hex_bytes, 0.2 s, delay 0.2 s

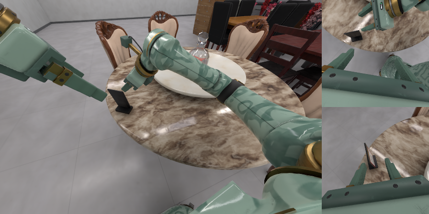R -127 246 357, -62 70 35, 34 -16 93, 50. L -169 142 206, 32 88 35, 74 0 -67, 110. Camera 419, 0 73 68, 100 0 0

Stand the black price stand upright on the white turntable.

8207DD81D80D7EB7D08AD800800800800800800000
